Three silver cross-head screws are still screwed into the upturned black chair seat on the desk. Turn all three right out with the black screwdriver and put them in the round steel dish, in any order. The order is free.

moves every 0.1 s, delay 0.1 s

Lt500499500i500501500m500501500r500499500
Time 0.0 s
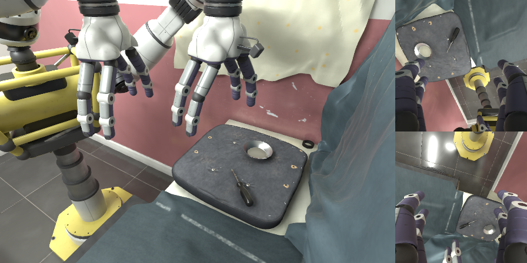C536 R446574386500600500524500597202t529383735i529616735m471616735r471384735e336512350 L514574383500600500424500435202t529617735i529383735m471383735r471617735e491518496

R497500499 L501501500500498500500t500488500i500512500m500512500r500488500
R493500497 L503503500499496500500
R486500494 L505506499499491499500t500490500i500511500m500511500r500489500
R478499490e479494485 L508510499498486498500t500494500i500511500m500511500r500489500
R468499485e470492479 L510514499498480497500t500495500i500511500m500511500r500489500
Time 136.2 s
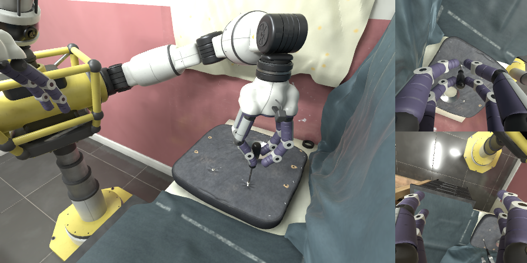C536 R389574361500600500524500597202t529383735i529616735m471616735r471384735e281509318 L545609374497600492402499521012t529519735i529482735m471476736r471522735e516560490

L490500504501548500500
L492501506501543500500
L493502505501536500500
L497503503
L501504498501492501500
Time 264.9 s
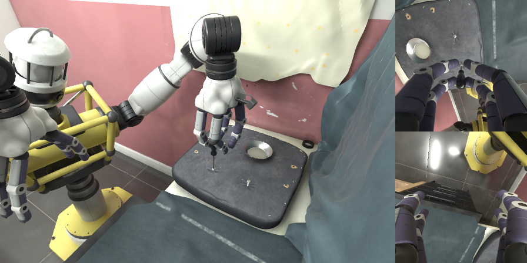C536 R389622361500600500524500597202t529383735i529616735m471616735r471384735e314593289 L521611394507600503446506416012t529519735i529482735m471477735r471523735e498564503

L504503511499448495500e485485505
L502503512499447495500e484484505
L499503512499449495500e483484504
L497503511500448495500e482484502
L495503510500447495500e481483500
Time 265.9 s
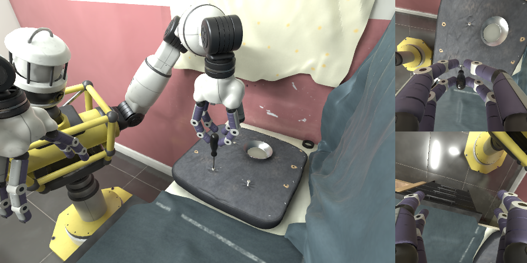C536 R389622361500600500524500597202t529383735i529616735m471616735r471384735e314593289 L517611405502599514598501482012t529519735i529482735m471477735r471523735e477547503

L490504499501452496500e495496498
L491504497501452497500e500500498
L491504495501452497500e501502498
L492504494501453497500e501502498
L493504493500453498500e502501499
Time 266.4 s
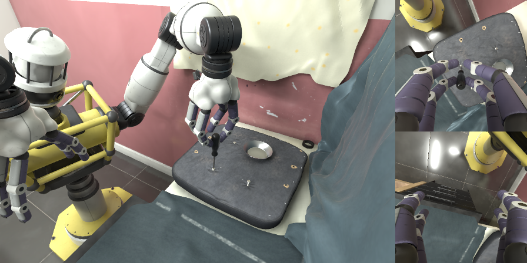C536 R389622361500600500524500597202t529383735i529616735m471616735r471384735e314593289 L512611403497599513580495559012t529519735i529482735m471477735r471523735e476545503

L495504492500454498500e503502499
L497504492500460498500e511507500
L498504493500468499500e519513502
L500504497500481500500e516511501
hold
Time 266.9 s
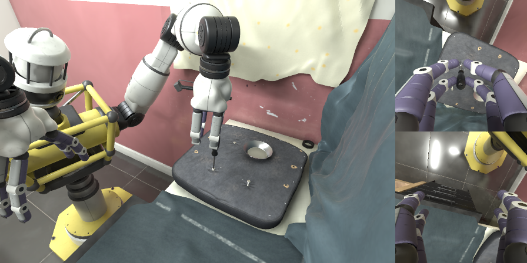C536 R389622361500600500524500597202t529383735i529616735m471616735r471384735e314593289 L509611399494600507512493599012t529519735i529482735m471477735r471523735e480548504

hold
hold
L501502502501511502500e521516500
L501500505501524503500e537529500
L505500509501537504500e535529498
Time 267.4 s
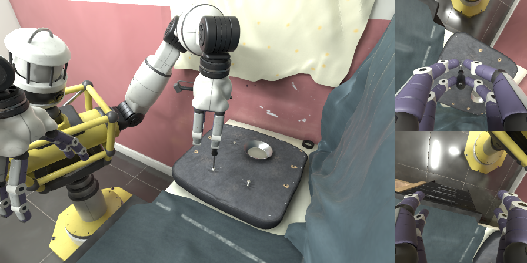C536 R389621361500600500524500597202t529383735i529616735m471616735r471384735e314593289 L508611399494600508517494598012t529519735i529482735m471477736r471523735e483551504

L505499510502546504500
L507499509502551504500
L509500507502550503500
L510501505502548503500e513513495
L510501503502546503500
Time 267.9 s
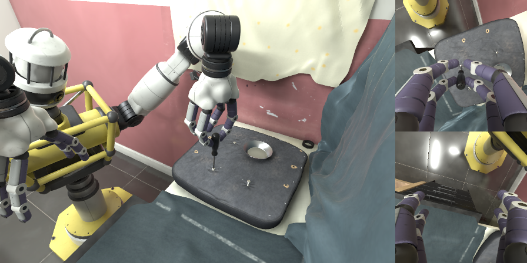C536 R390621361500600500524500597202t529383735i529616735m471616735r471384735e314593289 L512610404497599513585496553012t529519735i529482735m471477735r471523735e497563504

L511500502502545503500e508509495
L511501500501545502500e504505497
L510500498501545502500e502503498
L509500497501545502500e503504498
L509501495501546502500e505506497
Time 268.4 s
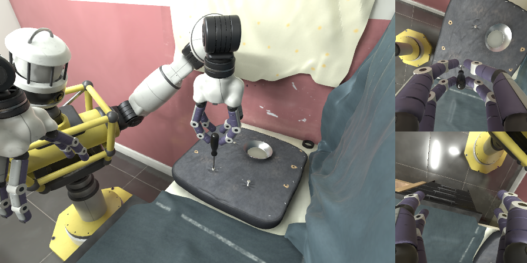C536 R389621361500600500524500597202t529383735i529616735m471616735r471384735e314593289 L518610404504599514592502460012t529519735i529482735m471477735r471523735e502568502

L508501493501546502500e506507497
L507501491500548502500e508509497
L506501490500548502500e509511497
L504501490500549502500e509511497
L501501490500547503500e509511497
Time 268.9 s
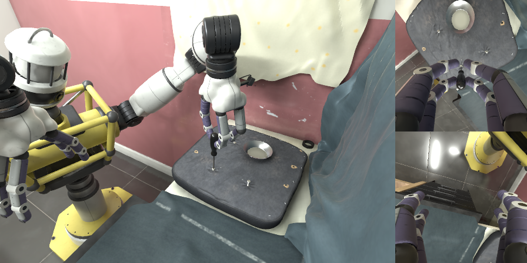C536 R390622361500600500524500597202t529383735i529616735m471616735r471384735e314593289 L522611400509599509524506403012t529519735i529482735m471477735r471523735e506574500

L499501490500548503500e509512496
L498502489500549503500e508512496
L496501489500549503500e508512495
L493500491500548503500e508511495
L492501493500547502500e507510496
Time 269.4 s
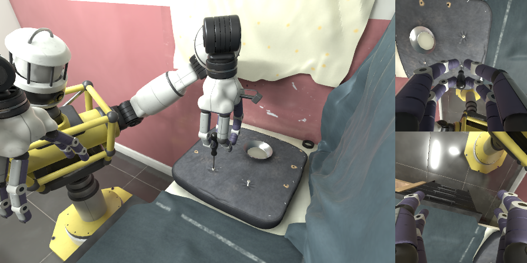C536 R390622361500600500524500597202t529383735i529616735m471616735r471384735e314593289 L521611394508600502444506418012t529519735i529482735m471477735r471523735e510579498

L491501494500548503500e505508497
L490501495501549503500e503506497
L490500498501548503500e502504498
L489500500500548504500e501501501
L490501502500548504500e499498502
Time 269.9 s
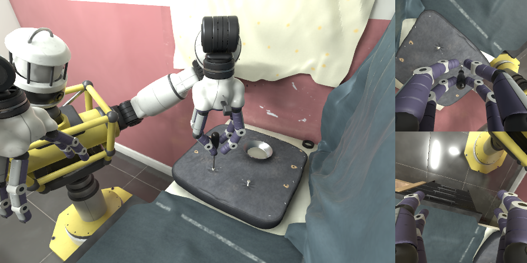C536 R389622361500600500524500597202t529383735i529616735m471616735r471384735e314593289 L515611391502600499400502505012t529519735i529482735m471477736r471523735e513583496

L490500504501548504500e497496502
L490500505501546503500e496494502
L493501505500539503500e497494503
L495501505500530502500e497494503
L499503501500507501500e497494503
